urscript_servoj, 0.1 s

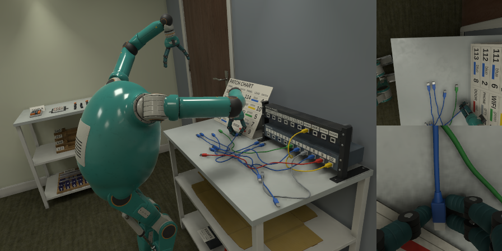R joints 92 46 -67 76 81 -84 -71, 590 -140 817, 3 3 -100, -51 86 2, 14, tips 0 -16 146, 12 14 147, -12 15 147. L joints 146 71 -80 92 -64 111 40, 456 206 1234, 17 5 -98, 95 -27 15, 126, tips 0 75 145, 12 -74 147, -12 -74 147. Torso joints 423. Base. Camera -367 -1173 1413, 49 80 -35, 82 -56 -11
servoj([1.6002, 0.7947, -1.1687, 1.3237, 1.4187, -1.4719, -1.2397]) # right
rq_move(227) # right
set_thumb([0.000, -0.016, 0.146]) # right
set_index([0.012, 0.014, 0.147]) # right
set_middle([-0.012, 0.015, 0.147]) # right
servoj([2.5569, 1.2447, -1.3991, 1.5990, -1.1141, 1.9286, 0.6981]) # left
rq_move(0) # left
set_thumb([0.000, 0.075, 0.145]) # left
set_index([0.012, -0.074, 0.147]) # left
set_middle([-0.012, -0.074, 0.147]) # left
set_torso([0.423])
set_base([0.000, 0.000, 0.0000])

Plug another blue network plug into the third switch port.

servoj([1.5967, 0.7929, -1.1693, 1.3207, 1.4206, -1.4688, -1.2429]) # right
rq_move(255) # right
set_thumb([0.000, -0.013, 0.146]) # right
set_index([0.012, 0.010, 0.147]) # right
set_middle([-0.012, 0.009, 0.147]) # right
servoj([2.5579, 1.2434, -1.3990, 1.5961, -1.1147, 1.9297, 0.6969]) # left
set_base([0.000, 0.000, -0.0002])
